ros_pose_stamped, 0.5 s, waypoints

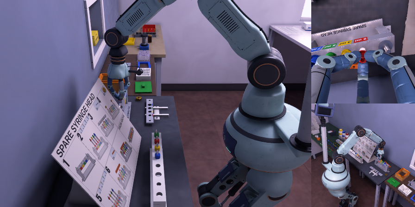R 494 -171 928, 1 3 -100, 69 72 2, 7, tips 0 -12 146, 10 5 147, -10 5 146. Base. Camera 401 823 1452, -5 -87 -49, -100 5 1
pose: {position: {x: 0.4938, y: -0.1711, z: 0.9279}, orientation: {x: -0.372, y: -0.928, z: -0.013, w: 0.002}}
gripper: {position: 0.0065}
thumb: {thumb_x: 0.0000, thumb_y: -0.0119, thumb_z: 0.1458}
index: {index_x: 0.0098, index_y: 0.0052, index_z: 0.1467}
middle: {middle_x: -0.0095, middle_y: 0.0051, middle_z: 0.1463}
base: {forward: 0.0000, left: 0.0000, turn_left: 0.000}

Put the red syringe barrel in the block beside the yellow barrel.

pose: {position: {x: 0.4939, y: -0.1710, z: 0.9135}, orientation: {x: -0.372, y: -0.928, z: -0.013, w: 0.001}}
gripper: {position: 0.0000}
thumb: {thumb_x: 0.0000, thumb_y: -0.0039, thumb_z: 0.1419}
index: {index_x: 0.0003, index_y: -0.0018, index_z: 0.1412}
middle: {middle_x: 0.0005, middle_y: -0.0003, middle_z: 0.1403}
base: {forward: -0.0002, left: 0.0002, turn_left: 0.000}
